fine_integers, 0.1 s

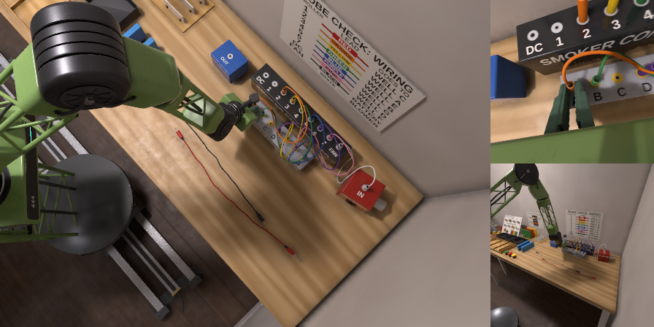R 875 152 55, 51 36 -79, 58 -82 0, 11. Camera 826 -223 1188, -1 17 -99, 99 -14 -3
87504,15205,5463,-26636,-8477,-9251,1080

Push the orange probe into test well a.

87510,15198,5666,-26672,-8486,-9193,0
